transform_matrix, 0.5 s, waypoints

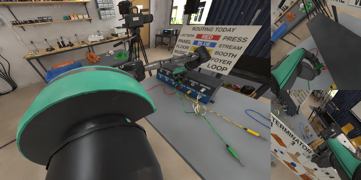R 582 -330 372, -6 0 -100, 71 70 -4, 0, tips 16 40 125, 22 53 126, 5 51 123, -13 48 122, -27 49 108. L 512 464 107, 7 -10 -99, 27 -96 12, 9, tips 15 -34 124, 23 -58 125, 6 -58 125, -10 -43 56, -22 -42 51. Base. Head 69 37. Camera 72 81 480, 23 74 -63, 93 -36 -9
right matrix: -0.700 0.712 -0.063 0.582 0.713 0.701 0.001 -0.330 0.044 -0.044 -0.998 0.372; gripper: 0.000; thumb: 0.016 0.040 0.125; index: 0.022 0.053 0.126; middle: 0.005 0.051 0.123; ring: -0.013 0.048 0.122; little: -0.027 0.049 0.108
left matrix: 0.960 0.272 0.067 0.512 0.278 -0.955 -0.103 0.464 0.036 0.117 -0.992 0.107; gripper: 0.009; thumb: 0.015 -0.034 0.124; index: 0.023 -0.058 0.125; middle: 0.006 -0.058 0.125; ring: -0.010 -0.043 0.056; little: -0.022 -0.042 0.051
base: 0.000 0.000 0.000
head: 1.204 0.652

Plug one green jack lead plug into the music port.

right matrix: -0.701 0.710 -0.066 0.582 0.712 0.703 -0.002 -0.330 0.045 -0.049 -0.998 0.373; thumb: 0.015 0.072 0.108; index: 0.018 0.031 0.116; middle: 0.005 0.044 0.119; ring: -0.011 0.042 0.119
left matrix: 0.956 0.285 0.070 0.523 0.291 -0.951 -0.101 0.467 0.038 0.117 -0.992 0.108; gripper: 0.000; thumb: 0.017 -0.054 0.117; index: 0.022 -0.048 0.122; middle: 0.006 -0.048 0.121; ring: -0.010 -0.042 0.056; little: -0.021 -0.042 0.051
head: 1.203 0.651
